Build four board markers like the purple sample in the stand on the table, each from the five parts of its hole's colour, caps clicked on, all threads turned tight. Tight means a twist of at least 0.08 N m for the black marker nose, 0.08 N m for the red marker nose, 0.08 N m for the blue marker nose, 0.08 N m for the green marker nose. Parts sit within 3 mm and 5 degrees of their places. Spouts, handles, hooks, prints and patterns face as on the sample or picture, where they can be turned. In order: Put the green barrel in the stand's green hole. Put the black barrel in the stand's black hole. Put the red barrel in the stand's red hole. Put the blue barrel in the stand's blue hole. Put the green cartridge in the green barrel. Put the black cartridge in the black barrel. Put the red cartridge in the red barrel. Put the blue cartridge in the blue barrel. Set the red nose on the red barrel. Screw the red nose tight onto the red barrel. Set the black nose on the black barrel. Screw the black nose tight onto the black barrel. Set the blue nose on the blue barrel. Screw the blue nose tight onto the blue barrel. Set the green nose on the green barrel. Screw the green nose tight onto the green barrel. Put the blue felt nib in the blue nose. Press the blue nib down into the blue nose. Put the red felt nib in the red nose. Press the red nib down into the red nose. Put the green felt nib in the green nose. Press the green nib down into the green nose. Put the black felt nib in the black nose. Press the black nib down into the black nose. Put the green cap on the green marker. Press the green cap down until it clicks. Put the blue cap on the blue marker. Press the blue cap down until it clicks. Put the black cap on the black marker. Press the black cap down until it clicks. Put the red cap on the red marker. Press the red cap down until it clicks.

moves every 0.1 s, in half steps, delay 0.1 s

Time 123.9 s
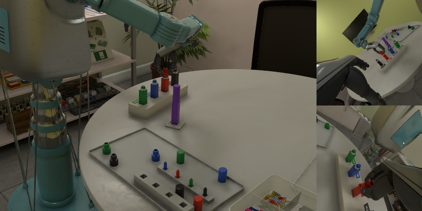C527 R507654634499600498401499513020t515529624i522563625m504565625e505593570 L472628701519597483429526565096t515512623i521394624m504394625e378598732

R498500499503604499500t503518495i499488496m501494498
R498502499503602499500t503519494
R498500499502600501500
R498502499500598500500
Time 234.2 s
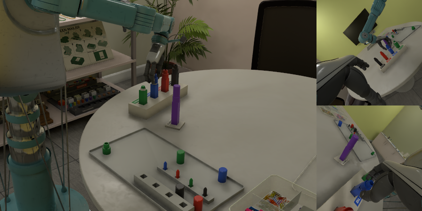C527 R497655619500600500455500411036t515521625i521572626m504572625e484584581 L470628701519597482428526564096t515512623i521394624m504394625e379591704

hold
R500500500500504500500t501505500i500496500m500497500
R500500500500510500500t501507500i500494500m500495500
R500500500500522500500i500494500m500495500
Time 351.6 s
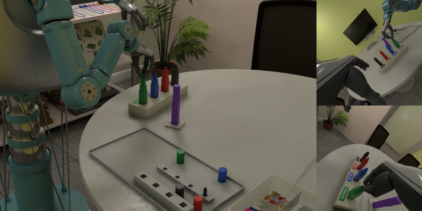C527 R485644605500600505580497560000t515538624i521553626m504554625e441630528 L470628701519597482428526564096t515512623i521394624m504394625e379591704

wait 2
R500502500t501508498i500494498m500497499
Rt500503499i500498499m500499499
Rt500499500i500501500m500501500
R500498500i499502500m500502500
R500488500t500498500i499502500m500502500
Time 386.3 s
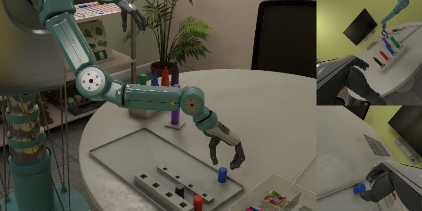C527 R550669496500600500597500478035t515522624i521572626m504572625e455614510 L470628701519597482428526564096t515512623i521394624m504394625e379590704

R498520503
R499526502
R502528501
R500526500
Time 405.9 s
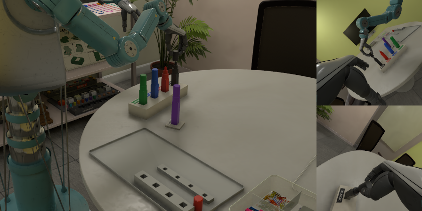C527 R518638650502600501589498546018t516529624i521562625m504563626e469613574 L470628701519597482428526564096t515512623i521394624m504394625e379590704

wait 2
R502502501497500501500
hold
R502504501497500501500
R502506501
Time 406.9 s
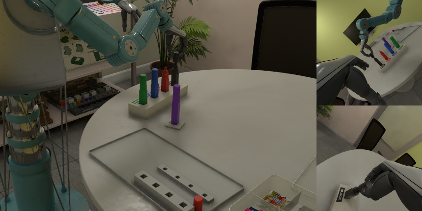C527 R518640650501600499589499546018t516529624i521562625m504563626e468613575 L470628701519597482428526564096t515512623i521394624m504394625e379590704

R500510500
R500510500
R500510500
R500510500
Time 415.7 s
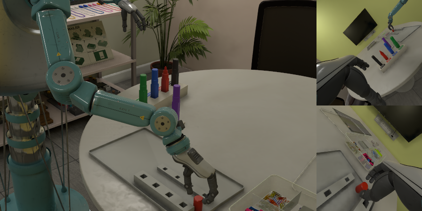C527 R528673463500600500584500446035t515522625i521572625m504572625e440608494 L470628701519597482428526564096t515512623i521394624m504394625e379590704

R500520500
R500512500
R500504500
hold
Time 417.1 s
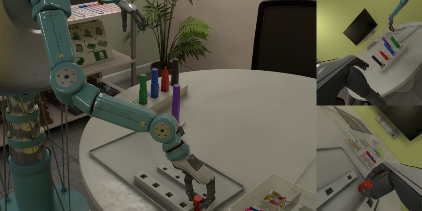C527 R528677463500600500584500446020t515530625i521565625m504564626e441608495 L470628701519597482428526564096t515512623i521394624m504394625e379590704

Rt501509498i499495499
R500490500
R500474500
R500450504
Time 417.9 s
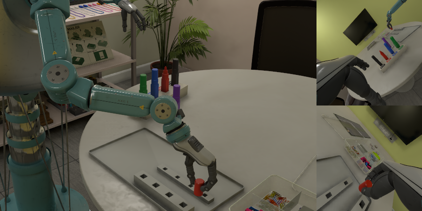C527 R528659468501600500586499448019t515531625i521565625m504564625e434604489 L470628701519597482428526564096t515512623i521394624m504394625e379590704

R486426607500486500500t501511497m500496499
R486442615500484500500i500492498
R484454622502482501500
R484460626502482501500e510496499
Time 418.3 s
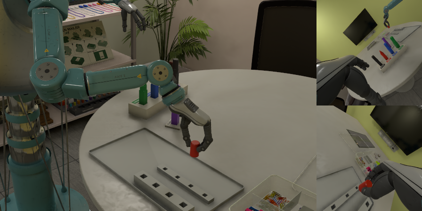C527 R525644491501600500591499458018t515531624i521565625m504564625e431603488 L470628701519597482428526564096t515512623i521394624m504394625e379590704

R485466629500480500500
R484472631500478500500
R485474632502478501500
R485478632502480501500
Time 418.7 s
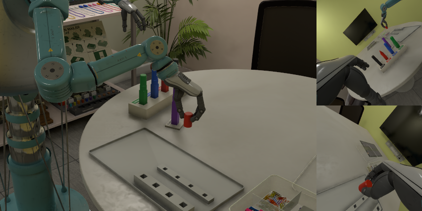C527 R521637518501600499596498472018t515531624i521565625m504564625e436603489 L470628701519597482428526564096t515512623i521394624m504394625e379590704

R485482632502478501500e562488514
R485484632502478501500e571482518
R485486632502478501500
R484488631501478498500
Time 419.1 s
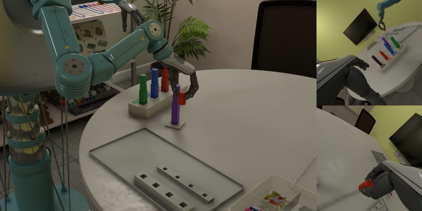C527 R518633546501600500599499487018t515531624i521565625m504564625e451600493 L470628701519597483428526564096t515512623i521394624m504394625e379590704

R484490631501478498500
R484492631502478501500
R485494632502480501500
R486496634502480501500
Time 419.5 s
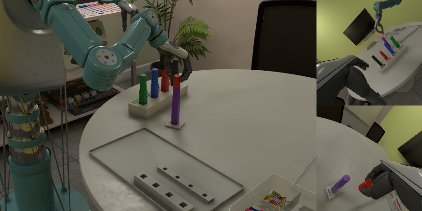C527 R515631574502600499600498503018t515531624i521565625m504564625e467602508 L470628701519597483428526564096t515512623i521394624m504394625e379590704

R484498633503480499500
R482500632503480499500
R482504632500482500500
R484506631500484500500
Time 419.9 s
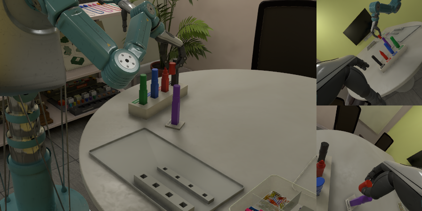C527 R511631606501600500598499519018t515531624i521565625m504564625e474611534 L470628701519597483428526564096t515512623i521394624m504394625e379590704

R485510624501486498500
R486514611503488499500
R487518590503490499500
R491522565
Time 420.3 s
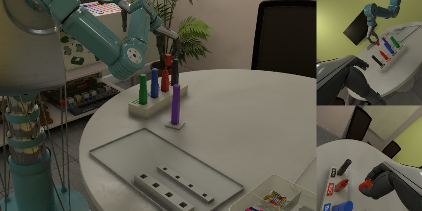C527 R508633627502600500596498527018t515531624i521565625m504564625e474613555 L470628701519597483428526564096t515512623i521394624m504394625e379590704

R496524537500496500500
R498518518t502509498i499494498
R499510506t502507498i499495499m501497499
R500504500503500499500
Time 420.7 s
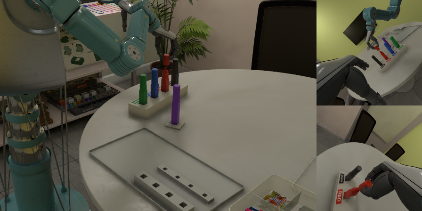C527 R507637635502600500596498529019t515531625i521565625m504564625e473614559 L470628701519597482428526564096t515512623i521394624m504394625e379590704

Rt501508498
hold
hold
hold
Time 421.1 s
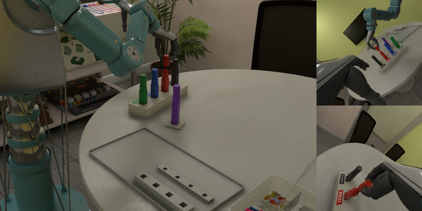C527 R507638635502600501596498529019t516530625i521565626m504564625e472614558 L470628701519597482428526564096t515512623i521394624m504394625e379590704

R497502501
R497504501502500501500
R497506501
R500508500
R500510500
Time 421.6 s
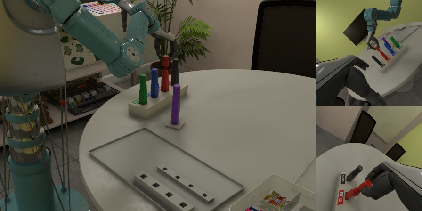C527 R507639635502600502596498529019t516530625i521565626m504564625e472614558 L470628701519597482428526564096t515512623i521394624m504394625e379590704

R500510500
R500510500
R500510500
R500510500
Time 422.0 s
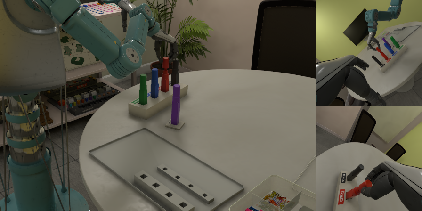C527 R507641635502600502596498529019t516530625i521565626m504564625e471615557 L470628701519597482428526564096t515512623i521394624m504394625e379590704

R500510500
R500510500
R500510500
R500510500
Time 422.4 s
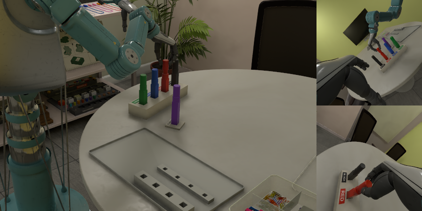C527 R507643635502600502596498529019t516530625i521565626m504564625e471616557 L470628701519597482428526564096t515512623i521394624m504394625e379590704

R500510500
R500510500
R500510500
R500510500
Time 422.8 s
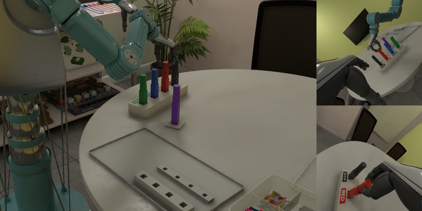C527 R507645635502600502596498529019t516530625i521565626m504564625e470616557 L470628701519597482428526564096t515512623i521394624m504394625e379590704

R500510500
R500510500t499508498i500494498
R500508500
hold
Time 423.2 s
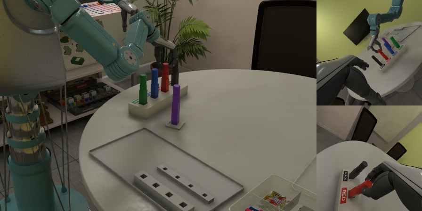C527 R507647635502600502596498529019t515530624i521564625m504564625e470617556 L470628701519597482428526564096t515512623i521394624m504394625e379590704

R500500500t501510498
hold
hold
Rt502510497i500494498
hold
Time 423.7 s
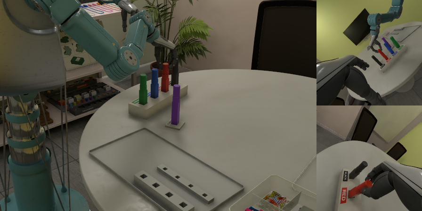C527 R507647635502600502596498529019t515530624i521564625m504564625e470617557 L470628701519597482428526564096t515512623i521394624m504394625e379590704

hold
R500502500t501507498i499496499
Rt500502500i500499500m500499500
Rt500499500i500501500m500501500
R500496500t500499500i500501500m500502500
R500474500497500501500t500498500i500502500m500502500
R506452501496500502500t500498500i500503500m500503500
R529460506t500493500i500506500m500506500
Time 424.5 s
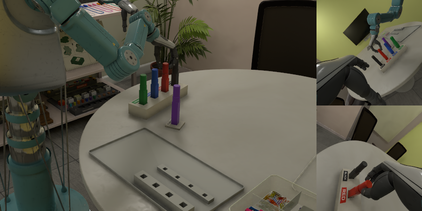C527 R507642635501600500596499529024t514528625i522567625m504567625e471615558 L470628701519597482428526564096t515512623i521394624m504394625e379590704

R549484509499500502500
R539502505t501496500i500503500
R515510502
R500514500
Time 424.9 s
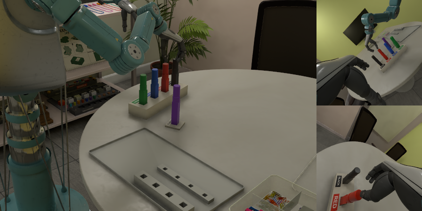C527 R514640636500600500596500529035t515522625i522572625m504572625e473613560 L470628701519597482428526564096t515512623i521394624m504394625e379590704

R497516501
R500516500
R501522498
R499526497t500499500
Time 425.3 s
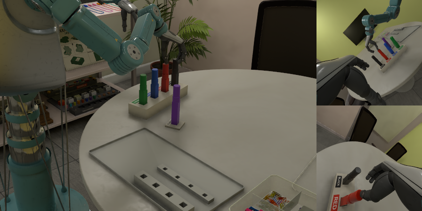C527 R514642636500600501596500529034t515523624i522572625m504572625e473613560 L470628701519597483428526564096t515512623i521394624m504394625e379590704

R499530497
R499530497
hold
Rt500498501
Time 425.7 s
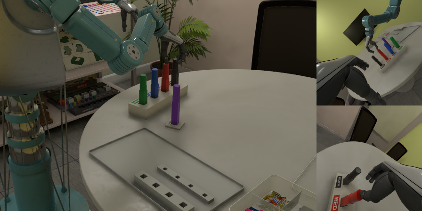C527 R514642637499600501596500529035t515523624i522572625m504572625e473613560 L470628701520597483428526564096t515512623i521394624m504394625e379590704

hold
hold
R498512496t500491501i500506500m500506500
R499494497t501484501i500512501m500512500
R501466494t501476499i500516500m500516499
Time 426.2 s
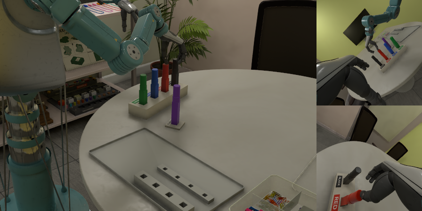C527 R514642636499600500596501529042t515518624i522575625m504576626e473613561 L470628701519597482428526564096t515512623i521394624m504394625e379590704

R502442482t500477499i499517500m500517500
R502448447t500488499i499513499m500513500
R503468411t500497500e514492420
R505480393t500502500i500503500
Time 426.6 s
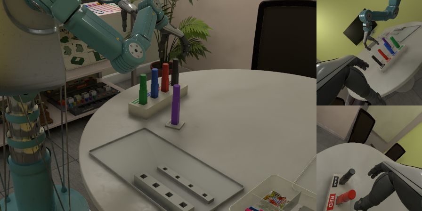C527 R515632626500600500596500529086t515495624i521596625m504596625e476611552 L470628701519597482428526564096t515512623i521394624m504394625e379590704

R504480390
R504480390
R504482390
R504484390
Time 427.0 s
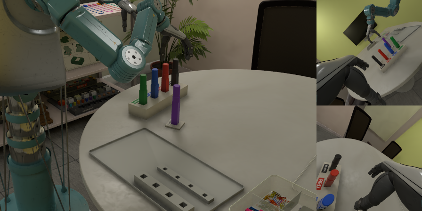C527 R516628605500600500596499529085t515497624i521597626m504596625e475608529 L470628701519596482428526564096t515512623i521394624m504394625e379590704

R504482390
R504482390
R505482393
R503482399
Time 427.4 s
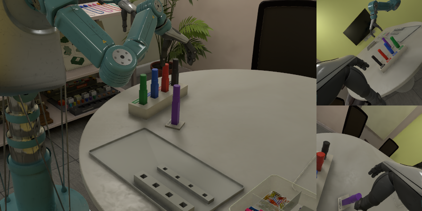C527 R516624579500600500596500529085t515497624i521597626m504596625e468598505 L470628701519596482428526564096t515512623i521394624m504394625e379590704

R504482406
R503486427
R502492450
R501496475
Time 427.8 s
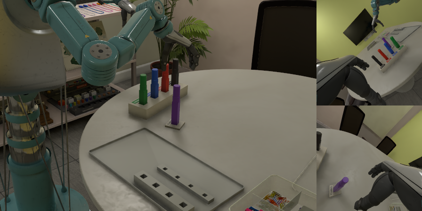C527 R517621564500600501596500529085t515497624i521597626m504596625e458595495 L470628701519596482428526564096t515512623i521394624m504394625e379590704

hold
hold
hold
hold
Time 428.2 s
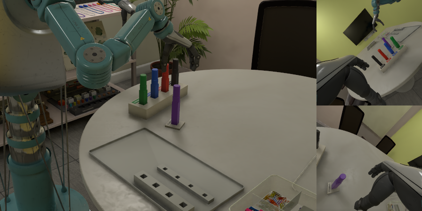C527 R517620562500600500596500529085t515497624i521597626m504596625e458595495 L470628701519597482428526564096t515512623i521394624m504394625e379590704

hold
hold
hold
hold
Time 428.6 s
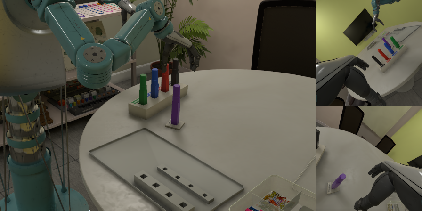C527 R517621562500600500596500529085t515497624i521597626m504596625e458595495 L470628701519597482428526564096t515512623i521394624m504394625e379590704

hold
hold
hold
hold
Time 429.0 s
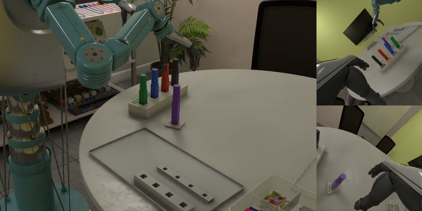C527 R517621562500600500596500529085t515497624i521597626m504596625e458595495 L470628701519597482428526564096t515512623i521394624m504394625e379590704

done
